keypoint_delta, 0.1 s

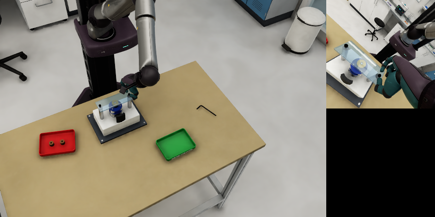R -87 1103 891, 0 100 -1, -62 1 78, 9, tips 18 30 106, 19 64 108, 7 43 68, -10 42 59, -22 41 53. Base. Camera 1255, 4 80 60, 100 -5 0

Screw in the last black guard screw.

R499500500502499501499499499t500500500i499500500m500500506r500498506l501498504 B500500500
